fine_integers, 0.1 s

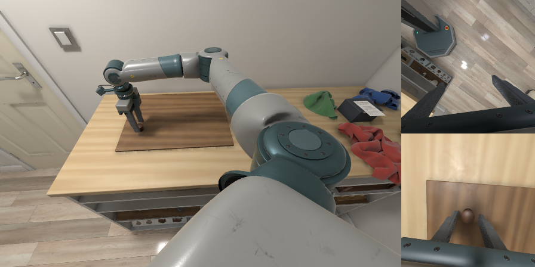R 658 -271 42, 0 0 -100, 63 -78 0, 56. L 379 424 272, 0 0 -100, 0 100 0, 128. Base. Head -51 49. Camera 105 -60 566, 42 -51 -75, -77 -64 0
65804,-27055,4198,-29573,-10521,13,5609,37903,42356,27197,16,-31398,23,12800,0,0,0,-8815,8483

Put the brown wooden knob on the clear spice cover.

65800,-27037,3042,-29575,-10533,-12,5609,37912,42382,27183,18,-31408,13,12800,2,-1,-3,-8809,8482
